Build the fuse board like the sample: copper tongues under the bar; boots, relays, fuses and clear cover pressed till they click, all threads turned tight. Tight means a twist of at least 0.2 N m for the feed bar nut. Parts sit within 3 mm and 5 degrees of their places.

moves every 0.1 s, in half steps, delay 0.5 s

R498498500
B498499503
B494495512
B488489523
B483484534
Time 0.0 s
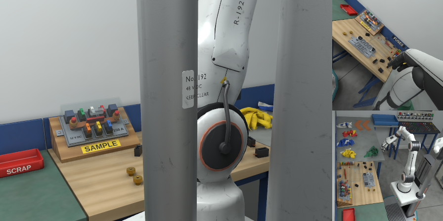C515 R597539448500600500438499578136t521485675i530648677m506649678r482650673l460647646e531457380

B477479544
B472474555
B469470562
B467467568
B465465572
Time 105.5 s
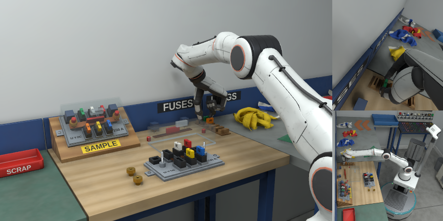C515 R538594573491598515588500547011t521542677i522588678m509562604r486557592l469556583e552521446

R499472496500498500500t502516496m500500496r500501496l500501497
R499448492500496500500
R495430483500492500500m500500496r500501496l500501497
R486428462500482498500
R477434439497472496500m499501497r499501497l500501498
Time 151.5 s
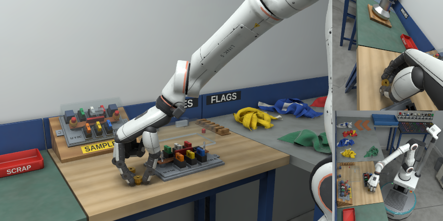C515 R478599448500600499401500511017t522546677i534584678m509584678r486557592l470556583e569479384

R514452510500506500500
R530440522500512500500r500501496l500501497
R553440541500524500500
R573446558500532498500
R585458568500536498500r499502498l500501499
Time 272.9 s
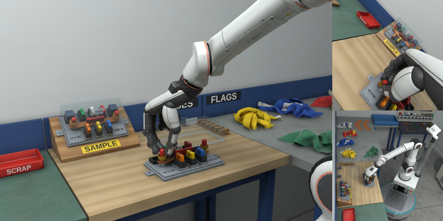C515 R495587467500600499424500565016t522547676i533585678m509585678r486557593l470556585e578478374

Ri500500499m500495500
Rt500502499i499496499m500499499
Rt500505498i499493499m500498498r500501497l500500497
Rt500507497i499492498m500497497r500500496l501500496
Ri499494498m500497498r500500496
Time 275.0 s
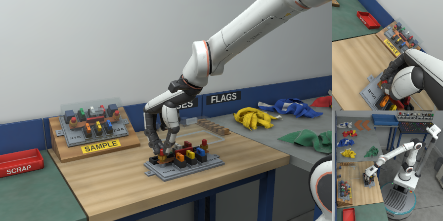C515 R495586467500600499424500565003t522553676i534578678m509578677r486560580l469559572e578478374

R500490498t500498500i499502500m500503500
R500476500t500494500i500507500m500506500r500500502l501500502
R501454506500504500500t500489500i500513499m500512500r500499506l501498505
R501438518500510502500t500488500i500513499m500513500r500499505l501499504
R495442547503526506500r500499508l502497505
R493454574503544508500i500503500r500499506l501497504
R492478584501548508500r500499506l501498504
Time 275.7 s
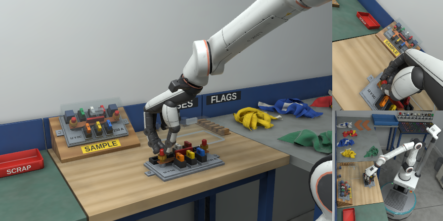C515 R495585467500600499424500565009t521551676i534582679m509581677r486559580l468558573e578478374

R491498584503548508500
R490510582503548508500r500500503l500500502
R491512586503550510500l500501502
R491514590504552512500
R490516597502556512500l500501502
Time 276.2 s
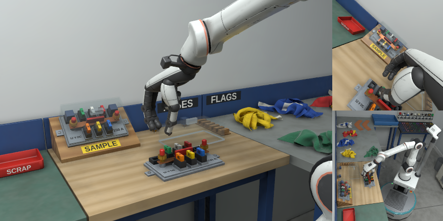C515 R494572477496600501439497579036t521538676i534595678m509596677r486557589l470555580e578478373

R491516602500560512500
R490516609498562514500
R488518611498562514500
R490518611496562515500
R492518604496560515500
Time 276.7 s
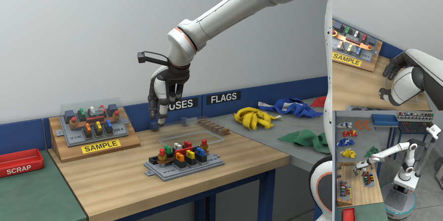C515 R491573502488599505482493598037t521537676i534596678m509596677r486557594l470555584e568480388

R492520596496556515500
R493524586494550515500
R493528576496542513500
R495538559498534510500
R496546543497524509500
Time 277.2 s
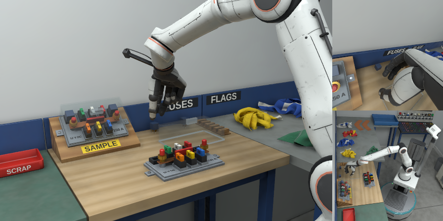C515 R488577532478597510539500592037t521537676i534596678m509596677r486557594l469555585e552490411

R499538522499512504500
R501524506500504502500
R502508498
hold
hold
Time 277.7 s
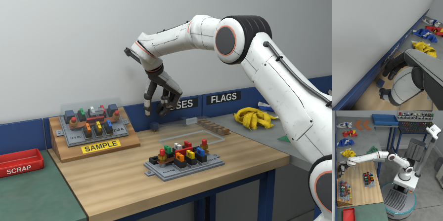C515 R486585555472595515574512566037t521537676i534596678m509596677r486557594l469555585e539512433

hold
hold
hold
hold
R501496496
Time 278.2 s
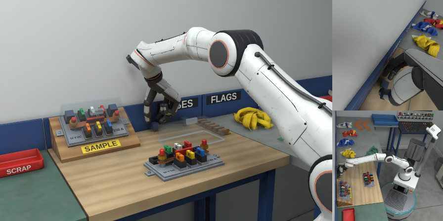C515 R486591558470594516578514561037t521537676i534596678m509596677r486557594l469555585e538517437

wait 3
R502510500t500502500i500498500m500497500
R504522499t500504500i500496500m500496500
R504524497m500496500
R502514498t500503500i500496500m500496500
Rt500503500i500496500m500496500
Ri500496500m500496500
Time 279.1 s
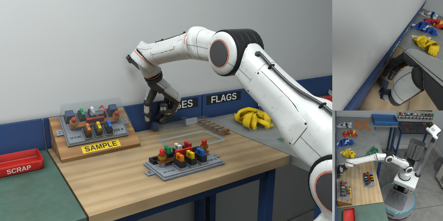C515 R486591558470594516578514561037t521537676i534596678m509596677r486557594l469555585e538517436

Rt500503500i500496500m500496500
Rt500498500i500496500m500496500
Rt500502500i499500500m499499500
Rt500509498i499498499m499498499r500501497l501500497
Rt501516496i499496498m499496498r500500496l501501496
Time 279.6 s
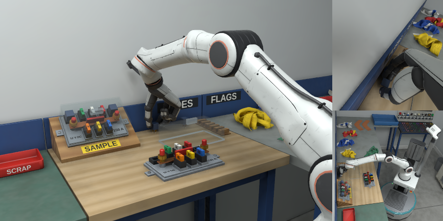C515 R486596558470594516578514561027t522542676i534590678m509590677r486557594l469555585e537518437

Ri499494498m500495497r500500496
R502488498t501513497i499492498m500493497r499500496l501501496
R501472496m500492497r499500496
R506450489r500500496l501501497
R515436476i499493498r500501496l500501497
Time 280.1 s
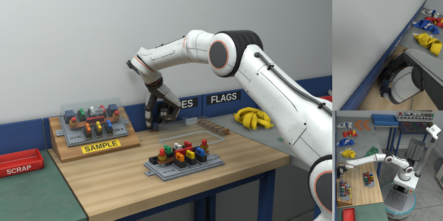C515 R486596558471594516578514561024t522543676i533588678m509587678r486557593l470555584e537518437

R531430451500502500500
R544434427500504500500t501514496m500493497r500501496l500501497
R552450413500504500500
R557466406500504498500r500501497l500501497
R560478402498506498500
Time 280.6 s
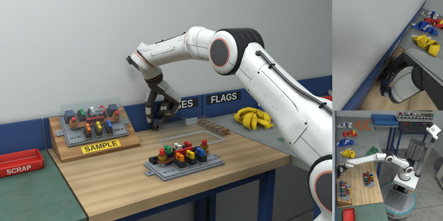C515 R487589556470594516578514561021t521544676i534587678m509587678r486557586l470557578e539513434

R559480398498506498500r499502498l500501498
R559482398498504498500
R559482396498504498500
R558488400498506498500r500502499
R558496404496506499500
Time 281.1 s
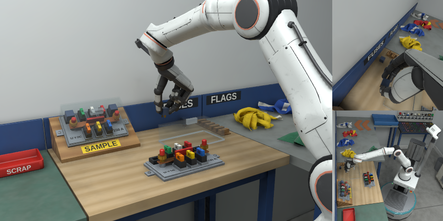C515 R497576538470594518580514559021t521544676i534587678m509587678r486558582l469559574e549495417

R554518413496504499500
R543540425498504498500
R525560454
R513568478
R505556493
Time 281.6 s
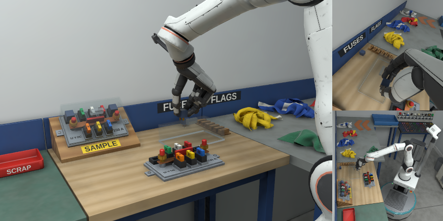C515 R513571511471594520582514555021t521544676i534587678m509587678r486560580l469560572e564481393

R502532498498500498500
R500514498
hold
hold
hold
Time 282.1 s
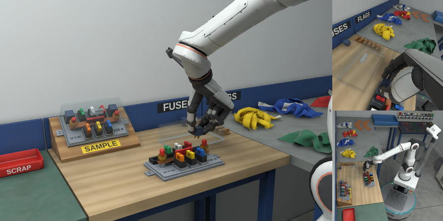C515 R523583494472594520584514553021t521544676i534587678m509587678r486561579l469560572e571479383

hold
hold
R500500500
R500500502
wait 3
R499502496501502496500
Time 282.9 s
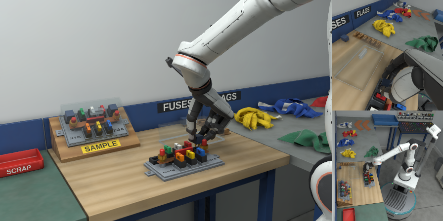C515 R523587494473594519584514553021t521544676i534587678m509587678r486561579l469560572e570479385

R497506496503504491500
R498510498
R500514498
R500510498
hold
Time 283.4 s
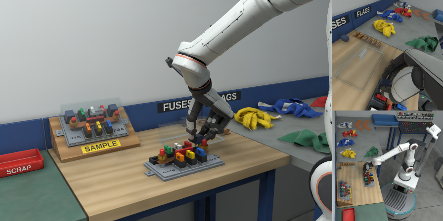C515 R523588494474594520584512552021t521544676i534587678m509587678r486561579l469560572e569479385

hold
R500510498t503526492i498487496m499487495r500499501l501499502
R500520498t505543482i496478492m498479490r500499502
R500528498t506550477i496474490m498475488r499500501l501500501
R500534498t506550476i496473489m498474487r499501499
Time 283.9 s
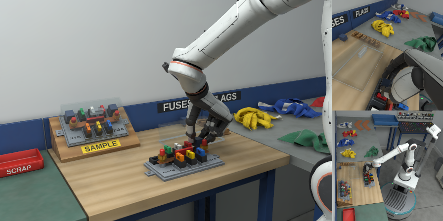C515 R523590494477595521585510551021t521545676i534587678m509587678r486561579l469560572e568480387

R502532498t506550476m499475488l500501499
R500524498i495475490l500500499
R500524498498500498500
hold
hold
R500512500
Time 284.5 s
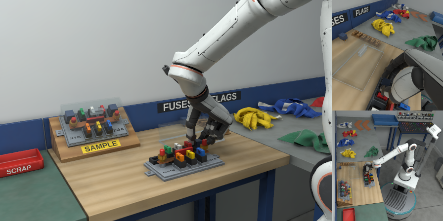C515 R522592494476595522585510551019t522546676i534586677m509586677r485561581l469559573e567480388

R500500500
R500496500
R500494500
hold
R500494500
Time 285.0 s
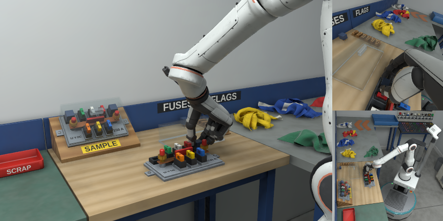C515 R523592494476595522585509551019t523546676i534586678m512587677r485561580l469559572e567480388

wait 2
R500496502t502527491i497487496m497487495
R502498502t501500500i500499500m500499500
R505498503t500499500i500501500m501501500
R507498503t501499500i500502500m501502500
R504488501t501500500i500503500m500503500
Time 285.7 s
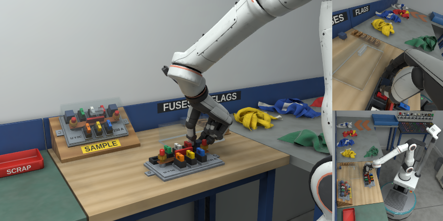C515 R523592494477595521585509551019t522546676i534587678m512587677r485561580l469559572e567480388

R504474501t501500499i500503500m500503500
R501452508t501495499i500507500m499507500r500497504l501498503
R499436522t500495499m498506500r501496505l501497505
R494432555t499496500r500497509l501497508
R493446586498498500500r500499507
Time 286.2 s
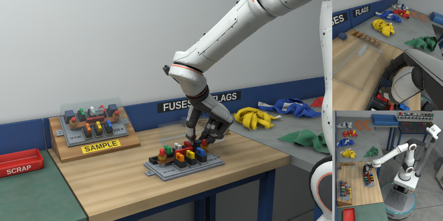C515 R523592495477595521585509551026t521541677i534588678m512588678r485561580l469559572e567480388

R490466607498498502500m499500500r500500506
R489484615500498502500l501500502
R489496617502498502500r500500503l501500502
R488498619503498504500r500500503l501500503
R489500617503498504500
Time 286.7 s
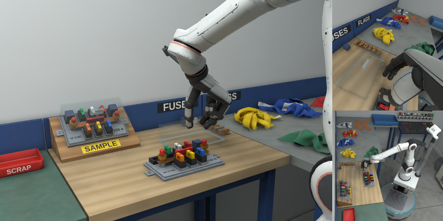C515 R523577503477595521585510552038t522536676i534596678m510596678r486557587l469556579e568480387

R490500619
R489502615503498504500l500500501
R488506611
R490522605
R490542593504498501500
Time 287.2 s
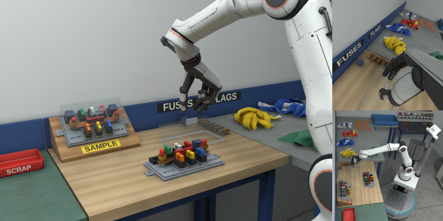C515 R520574535474595518584512553038t521536676i534596678m509596678r486557593l470556584e559487409

R493558564
R496566539505500503500
R498552516
R500534502
R500514498
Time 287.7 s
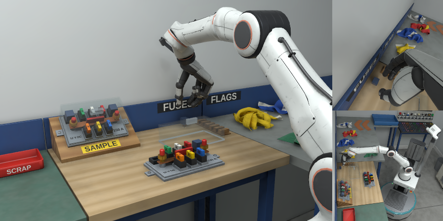C515 R517577565473595517583514554038t521536676i534596678m509596678r486557594l470555585e551508435

hold
hold
hold
hold
hold
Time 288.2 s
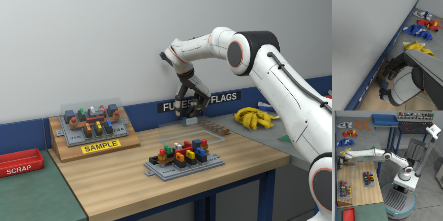C515 R516591573472594518582514555038t521536676i534596678m509596678r486557594l470556585e549519443

R501496496
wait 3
R502512498t500501500i500497500m500497500
R502524498498502498500t500504500i500495500m500495500
R502524498
R502514498i500495500m500495500
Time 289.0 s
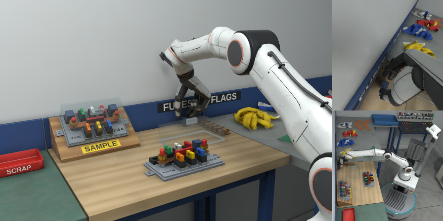C515 R516591573472594519582514555038t521536676i534596678m509596678r486557594l470556585e549518443

R501506496t500503500i500495500m500495500
R502502498i500495500m500495500
Rt500503500i500495500m500495500
Rt500499500i500499500m500499500
Rt500506499i499498499m500498499r500500498l501500499
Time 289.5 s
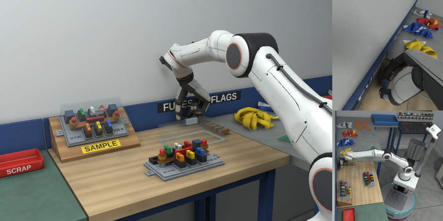C515 R516595573472594518583514554030t521540676i534591678m509591678r486557594l470556585e549520444

Rt501512497i499496498m500496498r500500496l501500496
R500498498t501516496i499494498m499494497r500500496
R500496498t501514496i499494498r500500496l501501496
R500488498t501514497i499492498m499493497r500500496l501501496
R501474496r500500496
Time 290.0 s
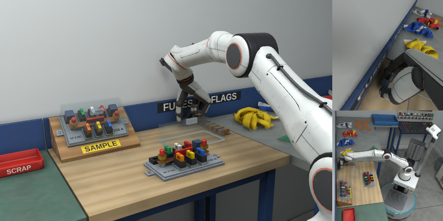C515 R517596573472594518583514554025t521540677i534586678m509586678r486557594l470556585e549520444

R499452490502494498500r500501496l500501497
R495436481503484495500r500501496l500501497
R490432461504466489500
R483438444506450483500r499501496l500501497
R479452430507440479500
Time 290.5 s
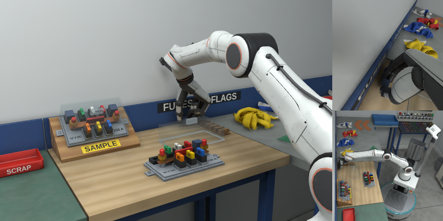C515 R516594573472594518583514554021t521543676i534586678m509586678r486557587l470557578e549519444

R479472426507438479500
R479486426503436481500r500502498l500501498
R479488428502434484500
R479488430502436484500
R479488430500436486500r499502499
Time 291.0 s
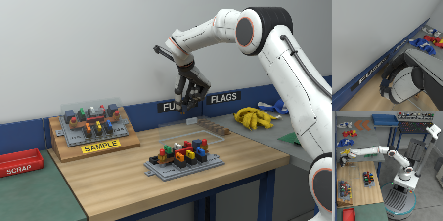C515 R513579563478596514563504577021t521543676i534586678m509586678r486558582l470558574e552506434

R480490436496440488500
R483490440494444489500
R483490444495448491500
R483490444493448493500
R483490444491448493500
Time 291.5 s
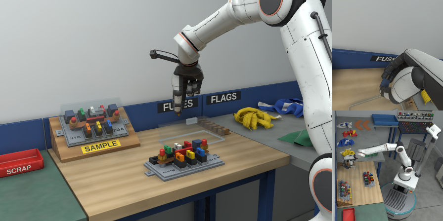C515 R507576541491599507500493600021t521543676i534586678m509586678r486560579l469559572e560489413

R483490440491446493500
R480490436489440494500
R478490433487436492500
R477490431485436492500
R477490429481434495500
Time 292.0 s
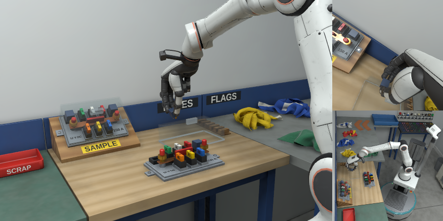C515 R503573525500600500451500587021t521543676i534586678m509586678r485561579l469559572e564485407

R475488427479432495500
R475490429477434495500
R477490427477434495500
R477494427475436498500
R477498427473436498500
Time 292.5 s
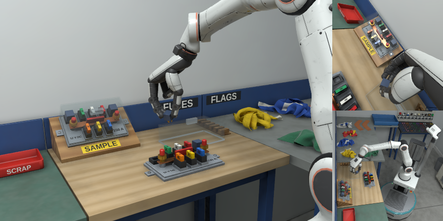C515 R498572509510599494413511549021t521543676i534586678m509586678r485561579l469559572e564485407

R477518431471438498500
R478540437471444498500
R485560452477460497500
R492566475488480498500
R499558490
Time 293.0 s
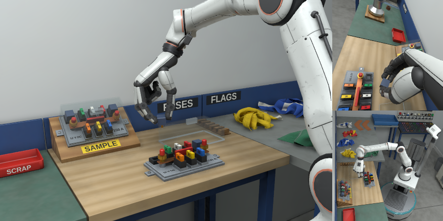C515 R492569489520597487403518485021t521543676i534586678m509586678r485561579l469559572e558490414

R499538496496500501500
R500518498498500500500
hold
R502498498
R502498498
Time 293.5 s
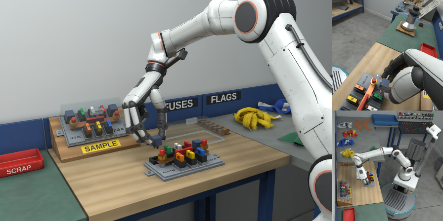C515 R488583476527594481416514448021t521543676i534586678m509586678r485561579l469559572e549498423

hold
R500502498500500502500
R499506496499500504500
R501512496
R502514498
R500510498
R500504498
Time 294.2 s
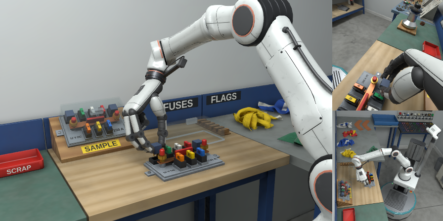C515 R488587476527594479416513448021t521543676i534586678m509586678r485561579l469559572e548500425

hold
R502502498
hold
R502508498t503528491i497485495m500487495r500499502l501499502
R502516498t505545481i495477491m499479490
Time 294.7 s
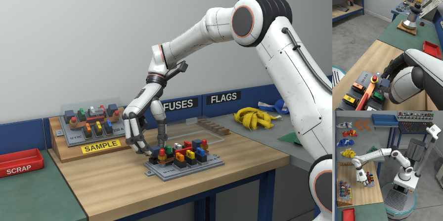C515 R487590476526594479416511448021t521543676i534586678m509586678r485561579l469559572e548501425

R502524498t506551476i495474489m499476488r500500501
R502530498t506551476i495473489m498475488r500501499l500501500
R502532498m498475487l500501499
R502528498r500501498
Rt506551476
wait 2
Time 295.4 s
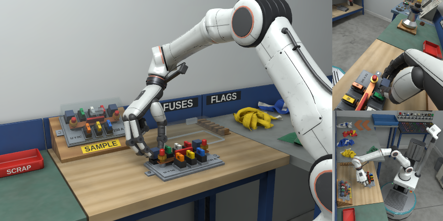C515 R487591476525594479415511448019t522545676i533585678m509585677r486560581l469558574e547501426

R504516497t503537486i499481493m497482492
R506506499t501511497i500494498m499495498
R508502501t500499500i499500500m500501500
R512498502t500499500i499501500
R510488502t500498500i499501500m501501500
R508476501t500497500i500501499m500501499
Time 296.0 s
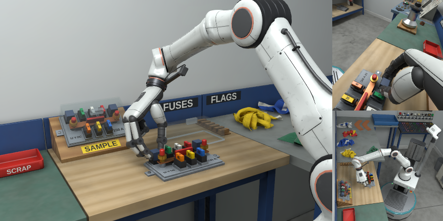C515 R487592476525594479416511448019t523544676i531585678m511584677r486561580l469559572e547501426

R501454496503500504500t500493500i500505499m500505499r500499502l500499502
R494438489507500509500t499486501i501511499m499512499r500496505l501497504
R475436471519500521500t499484501i501516500m498518500r500497509l501497508
R459450456529500534500t499484500i502517500m498518500r500499506l501499505
R459480456529500534500t499488500i501514500m499513500r500500503l501500503
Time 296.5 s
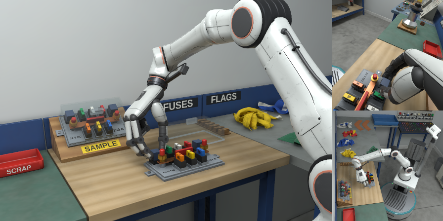C515 R488591477525594479416511447025t523543676i531589679m512589678r486561579l469559572e548501426

R471512468522500525500t500494500r500500503l501500502
R483526482512500514500l500500502
R495524493r500500503l500500502
R502514498r500500503l500500502
R502504500l501500502
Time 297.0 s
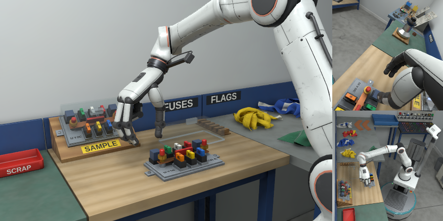C515 R481578471507600495414504449064t522524676i533608678m509609677r486558588l469557579e554491413

R502498500500500502500r500499502
Rl501499501
R500500498l501499501
R500510498
R502518498498500502500l500500501
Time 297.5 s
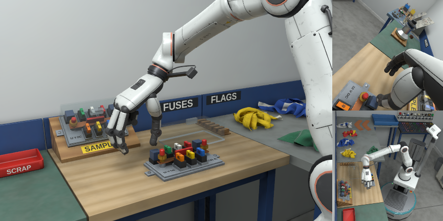C515 R477583468499600503414501449073t522520677i533614678m509614677r486558592l469556582e557486406

R502522500
R502524500
R500526498
R502534498t499499500
R502534498m499500501
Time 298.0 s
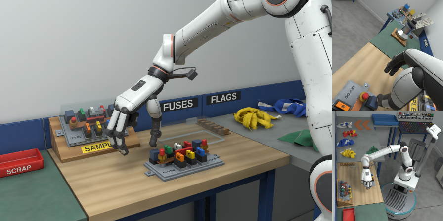C515 R477584468498600503414500449073t522520677i533614678m509614677r486557594l470555584e557487406

Rt499499501
hold
hold
Rt500505501i500495501m500494500
Rt500510501i500489501m500489500
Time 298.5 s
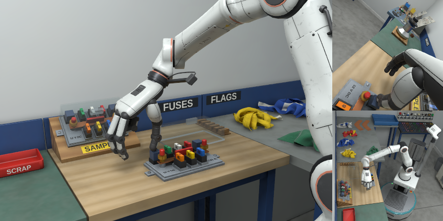C515 R477587469499600504414501450072t521520676i533614678m509614677r486557594l470556585e556487407

Rt500511501i500488500m500487500
Rt500511501i500487500m500487500
Rt500511500i500487500m500488500
Rt500512500i500494500m500494500
Rt500513499i500495499m500496499
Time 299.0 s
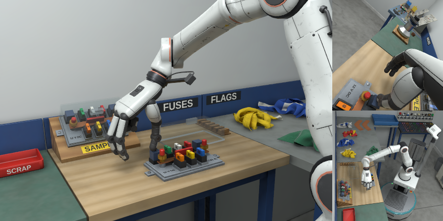C515 R477587469501600505414503450069t521521676i533611678m508610678r486557594l470556585e556487406

Rt500514500
Rt500516499
Rt500517499
Rt500512498i500498500m500497500l501500499
Rt501529494i499490498m500490497r500501497l501500497
